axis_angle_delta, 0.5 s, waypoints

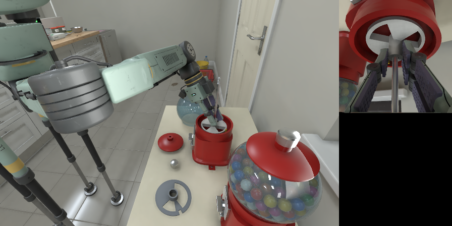R 742 215 164, 51 -10 -85, 20 98 0, 20. Base. Camera 786 -268 520, -34 75 -57, 93 37 -6

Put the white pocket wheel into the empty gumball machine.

position: 0.0 0.0 -0.8; gripper: 1.1
base: 0.0 0.1 0.0
